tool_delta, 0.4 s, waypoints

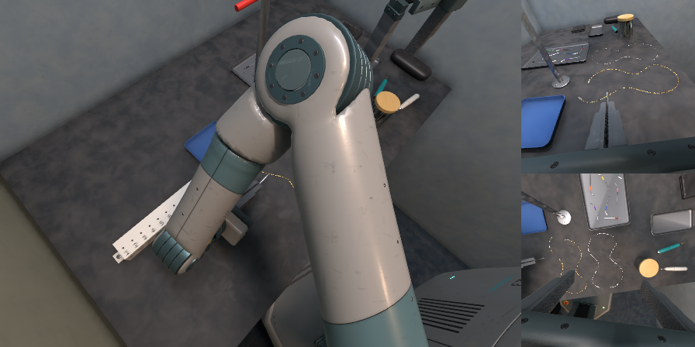R 291 341 405, 0 100 0, 88 0 48, 128. L 40 593 208, 53 56 63, 76 0 -65, 3. Camera 644, 9 92 38, 100 -9 0

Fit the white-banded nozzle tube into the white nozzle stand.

R500500500500500500500 L492461397522483455497
